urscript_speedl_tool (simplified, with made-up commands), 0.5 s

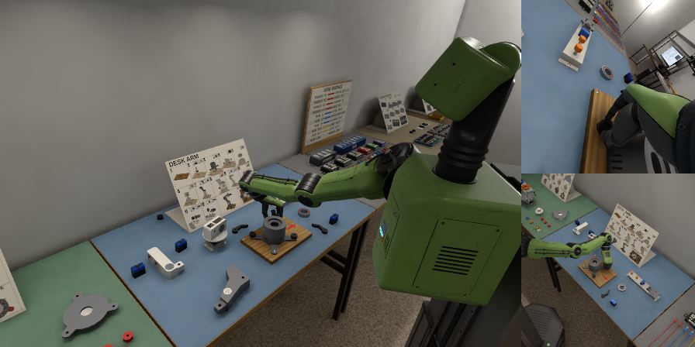R 97 786 1080, 7 98 -19, 92 1 39, 10, tips 12 30 125, 16 65 126, 6 45 69, -10 42 62. Base. Camera 826, 3 46 89, 100 -6 0

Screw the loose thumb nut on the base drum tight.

speedl(in_tool([0.000, 0.000, 0.000, 0.00, 0.00, 0.00]), a=5)
rq_move(216)
set_thumb([-0.027, -0.017, 0.004])
set_index([0.020, 0.016, 0.004])
set_middle([0.000, 0.000, 0.000])
set_ring([0.000, 0.000, 0.000])
set_base([0.000, 0.000, 0.000])
